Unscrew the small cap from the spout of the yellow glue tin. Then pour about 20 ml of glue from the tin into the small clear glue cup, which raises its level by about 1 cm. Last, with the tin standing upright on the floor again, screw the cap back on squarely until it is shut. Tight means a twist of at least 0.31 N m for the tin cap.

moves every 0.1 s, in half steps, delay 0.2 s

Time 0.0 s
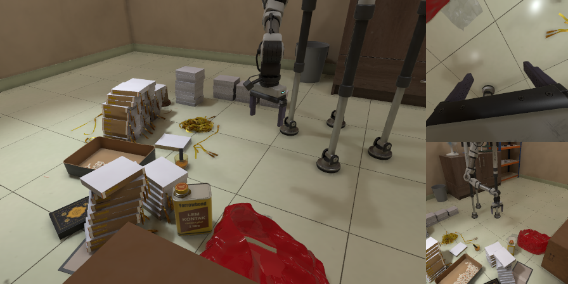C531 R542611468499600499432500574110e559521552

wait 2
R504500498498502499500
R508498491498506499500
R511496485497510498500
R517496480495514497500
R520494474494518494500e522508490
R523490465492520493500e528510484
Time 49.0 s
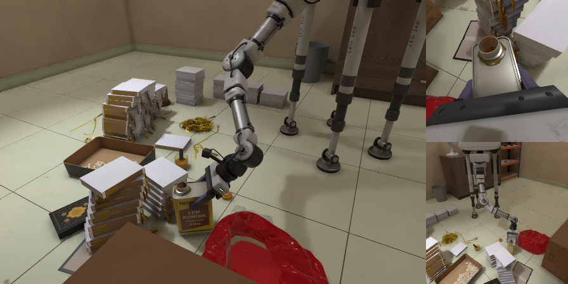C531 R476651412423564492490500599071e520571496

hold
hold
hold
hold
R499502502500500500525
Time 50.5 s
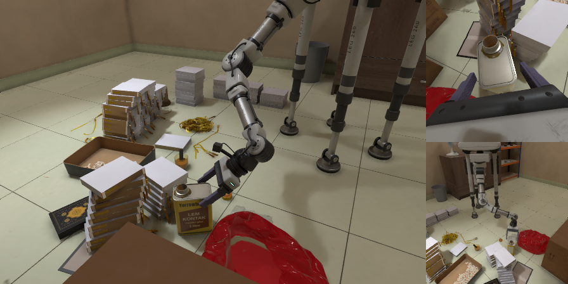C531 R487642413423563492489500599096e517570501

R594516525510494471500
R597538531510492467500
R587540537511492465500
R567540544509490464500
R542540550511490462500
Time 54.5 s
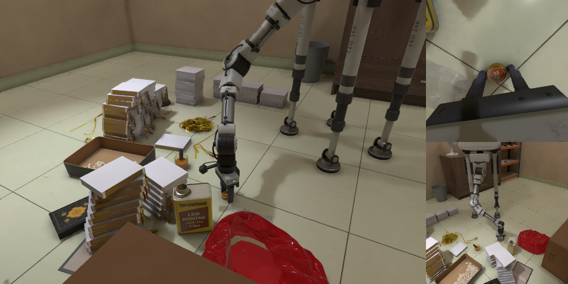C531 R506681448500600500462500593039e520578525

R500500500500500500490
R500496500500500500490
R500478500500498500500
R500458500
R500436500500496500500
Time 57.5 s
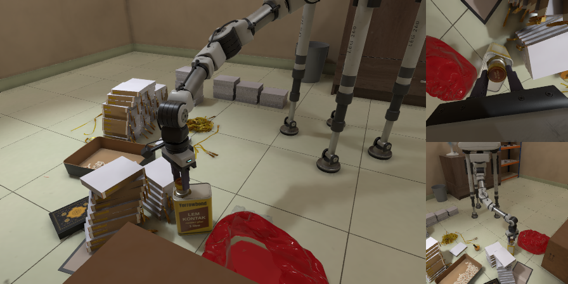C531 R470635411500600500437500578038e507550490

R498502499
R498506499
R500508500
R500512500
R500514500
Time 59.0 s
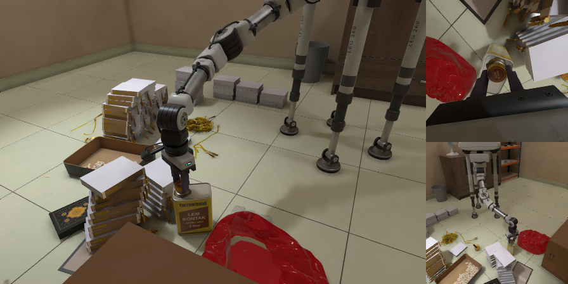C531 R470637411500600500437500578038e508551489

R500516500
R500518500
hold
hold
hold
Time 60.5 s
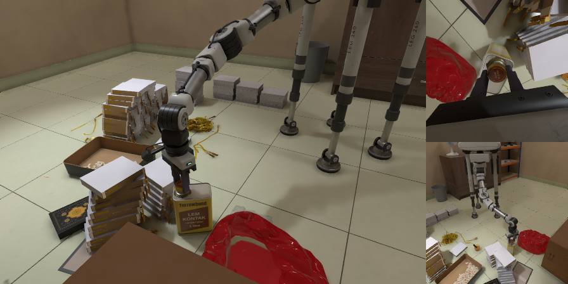C531 R470637411500600500437500578038e508550488

hold
hold
R500506500500500500500
hold
R502506501500510500500
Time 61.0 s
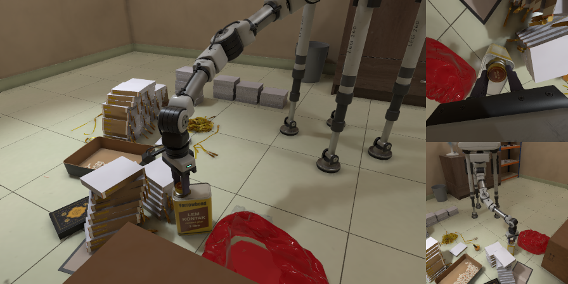C531 R470638411500600500437500578038e509551487

R502510504500532500500
R502510504500558500500
R501510503500584500500
R501510503502600501500e505506496
R501510503502604501500e503504495
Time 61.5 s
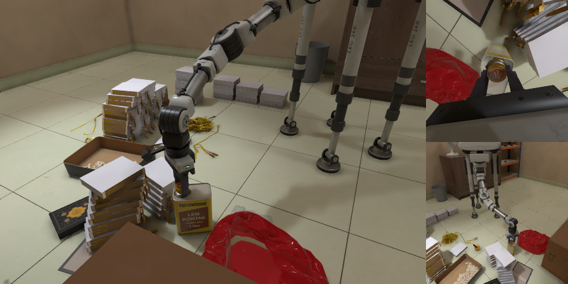C531 R470639411500600500462500593038e509552488

R501510503502604501500
R501510503502606501500
R501510503502606501500
R501510503503606499500
R501510503503606499500e506506494
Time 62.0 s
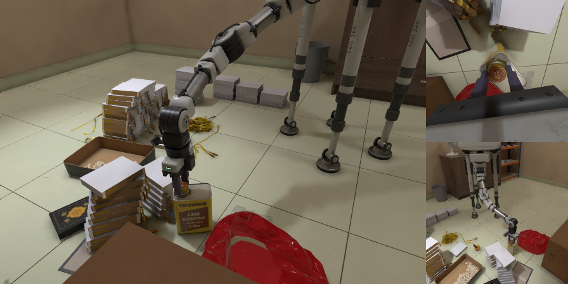C531 R470639411500600499553501585038e510554488

R501510503503606499500e505504496
R501510503503604499500e507506495
R503510502503604499500e508508493
R503510502503606499500e508508493
R501510503503606499500e508508493
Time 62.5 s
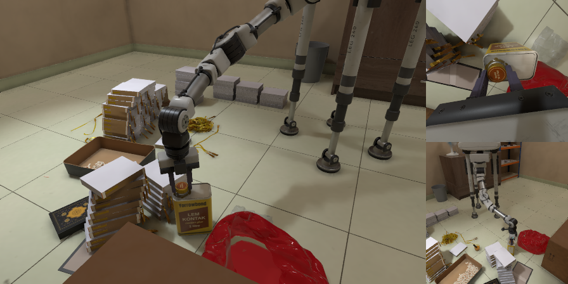C531 R470639411500600499600500507038e511555489

R501510503503606499500e508508493
R502510504503606499500
R502510504503606499500
R501510503503606499500
R502510501503606499500
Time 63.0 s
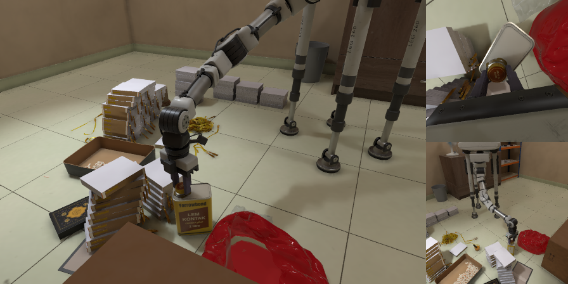C531 R470639411499600499564500423038e513558489

R502510501503606499500e507504492
R502510504503604499500e506504494
R502510504503604499500e507506495
R502510504503606499500
R501510503503606499500
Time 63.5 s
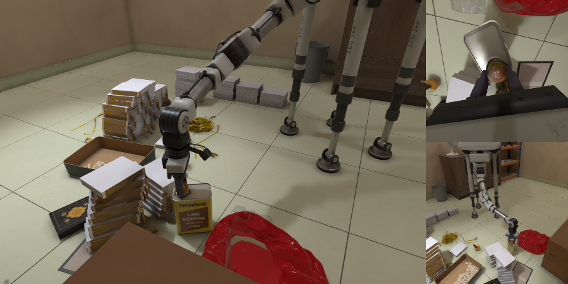C531 R470639411499600499475499403038e514560488

R501510503503598499500
R502510504503580499500
R502510504503554499500
R503510502504526498500
hold
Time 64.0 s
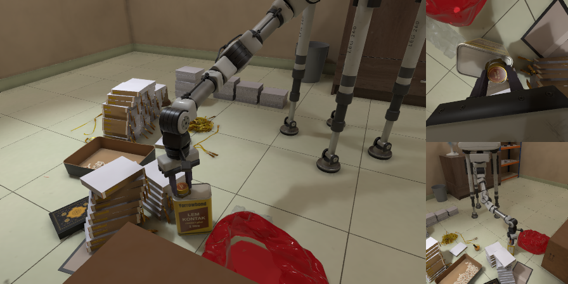C531 R470639411499600499412499453038e516562488

R502510504501502498500
hold
hold
hold
hold
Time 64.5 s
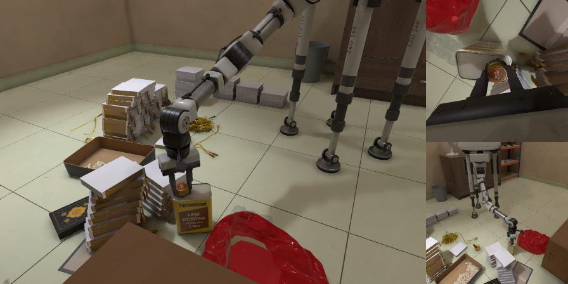C531 R470639411499600499409498459038e516562488

R502506501502500497524
R502502501
R502500501
R502500501501496498500
R500498500501476498500
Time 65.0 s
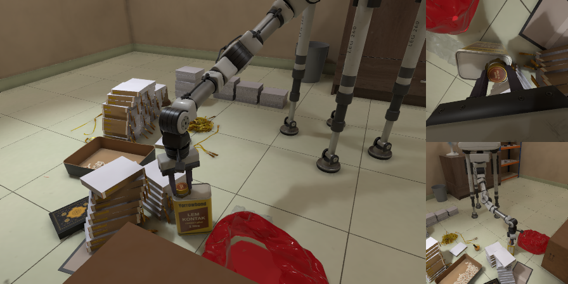C531 R470639411499600499409499459042e516562487

R500500500501452498500e492486498
R500500500500424500500
R497498501500404500500
R502500501498396499500
R499500502498396499500
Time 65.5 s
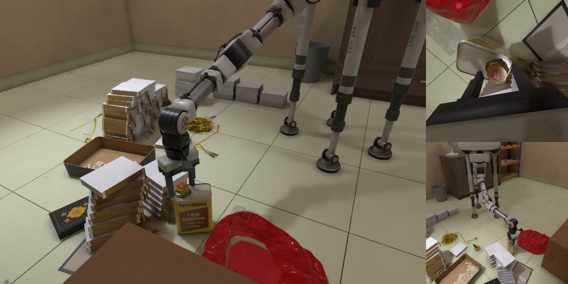C531 R470639411500600500434500425062e515560487

R499500502498412499500
R500500500500436500500
R500500500500464500500e494492499
hold
hold
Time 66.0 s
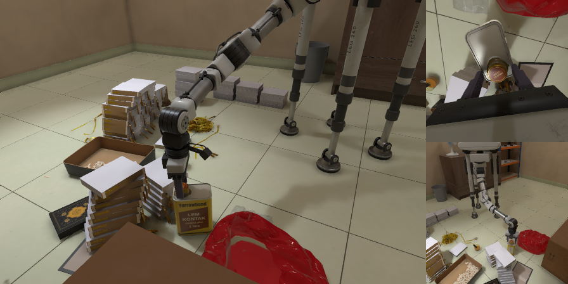C531 R470639411500600500504500400062e514559488

hold
hold
hold
hold
R500502500500500500460
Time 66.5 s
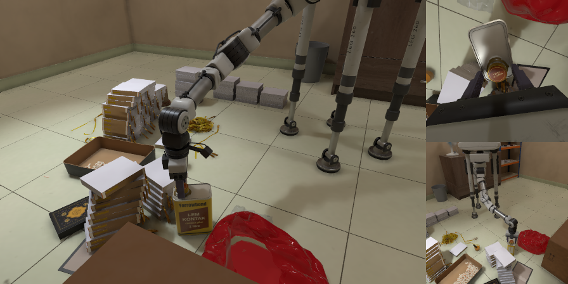C531 R470639411500600500506500400062e513558488

R500500500500500500460
R500500500500500500460
R500500500
R500500500500500500460
R500500500500500500461
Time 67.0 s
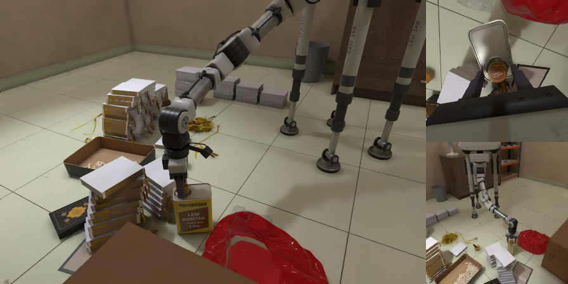C531 R470639411500600500506500400044e513558488

hold
hold
R502504501
R505514503
R507520504501512498500
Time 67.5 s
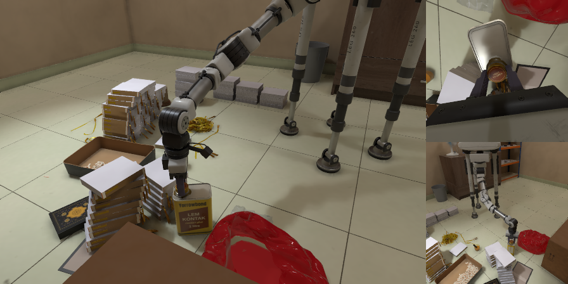C531 R470639411500600500506500400038e514558488

R508528507501534498500
R509530508500556500500
R509530508500572500500
R509530508501580498500
R509530508503580499500e508512498
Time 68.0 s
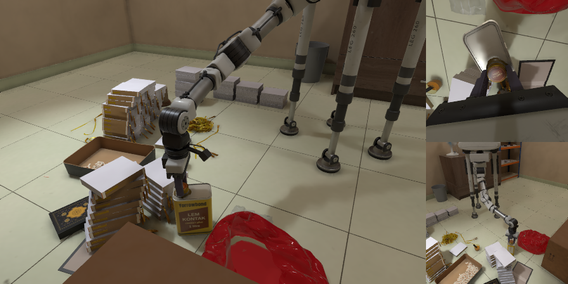C531 R470639411499600500478499403038e515560488

R509530508503580499500e507510500
R508530507501582498500
R508530507503574499500
R508530507503562499500
R508530507502550501500
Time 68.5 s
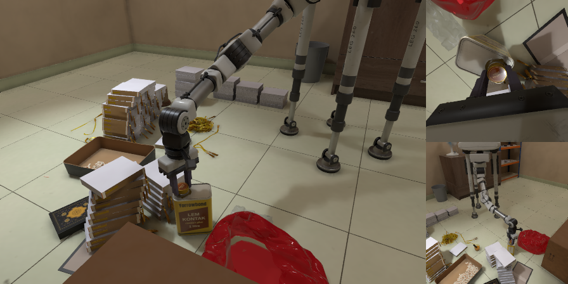C531 R470640411500600499419500442038e516561487

R508530507503540499500
R508530507503534499500
R508530507503528499500
R508530507503520499500
R508530507503512499500
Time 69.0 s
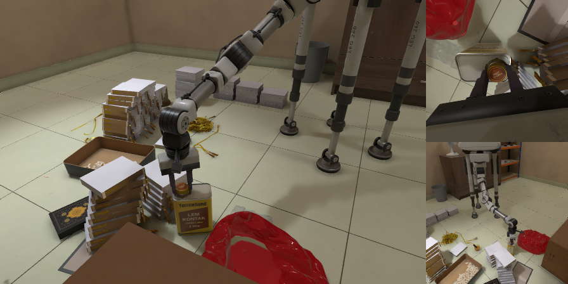C531 R470640411500600499404499474038e517562487

hold
hold
hold
hold
hold
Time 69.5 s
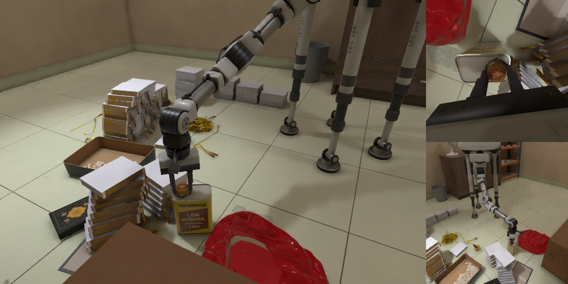C531 R471640411499600499402499478038e517562487

hold
Re501498498
hold
Re496492500
R506524506503504499532
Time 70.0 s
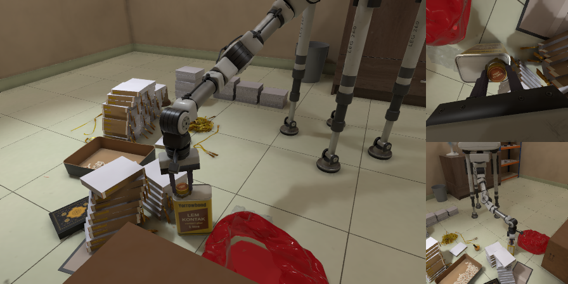C531 R471640411499600499402499478038e516561488

R502512504503502499500
R499502502501500498500
R499500502
R499492502
R502472501
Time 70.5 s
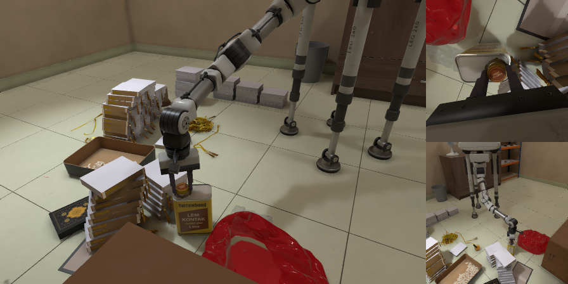C531 R470640411500600499403500477047e515560488

R503454502497500505500
R509446508488500512500
R516446516481500517500
R522446522476500521500
R525448521474500524500e515548597
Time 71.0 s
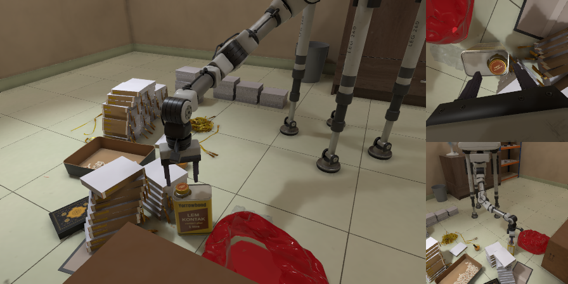C531 R472630413494600494403493478070e512565501

R525452521474500524500e524544586
R523454520477500524500e524536574
R519460518479500520500e516520565
R517466515482500515500e504506556
R512472512486500513500e502500545
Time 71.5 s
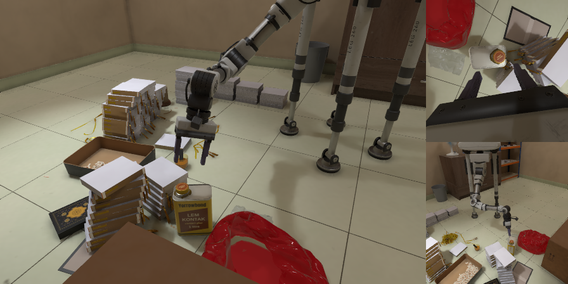C531 R478616419473592473407468482070e517575523

R509480508489500510500e501500531
hold
R502498501
hold
hold
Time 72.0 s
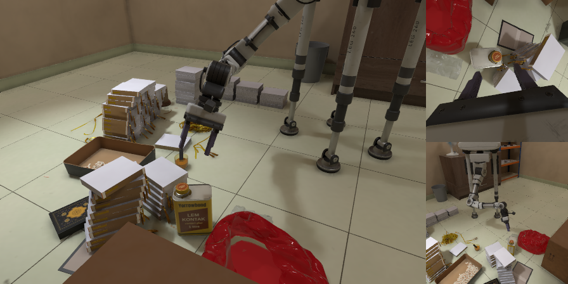C531 R480611421465587464410458486070e517575530

hold
hold
hold
hold
hold
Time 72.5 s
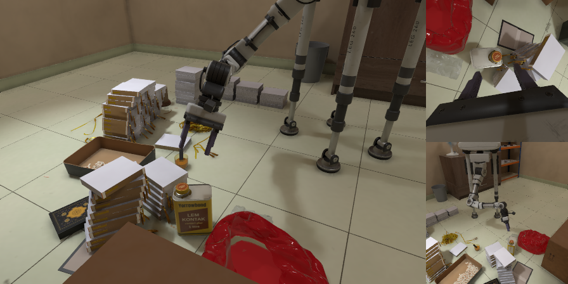C531 R480611421466587464410458486070e517575530

hold
hold
hold
hold
hold
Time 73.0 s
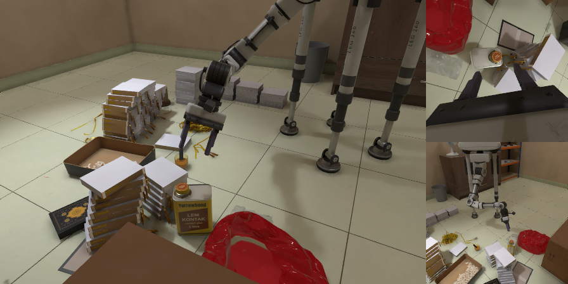C531 R480611421466587464410458486070e517575530

hold
hold
hold
hold
hold
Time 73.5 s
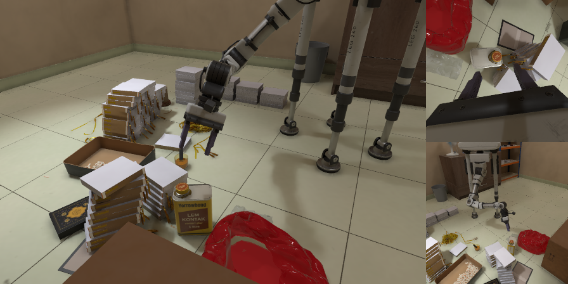C531 R480611421466587464410458486070e517575530

done
